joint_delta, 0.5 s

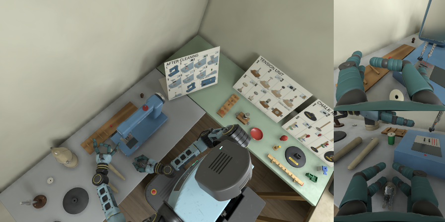R joints 12 14 -86 88 126 55 -1, 355 95 34, 81 39 -44, 43 -90 0, 12, tips 19 -15 131, 19 14 131, -19 14 131, -19 -14 131. L joints 10 32 -31 75 138 -29 -21, 562 147 106, 69 -71 -18, -72 -70 0, 25, tips 19 -25 104, 19 -66 131, -19 -66 131, -19 75 127. Torso joints 810. Base. Camera 207 194 1290, 19 -35 -92, -72 -68 12

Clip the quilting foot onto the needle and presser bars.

R494533524646659576334528t500487500i500514500m500514500r500487500 L500500500500500500500499t500500500i500500500m500500499r500501500 B500500500
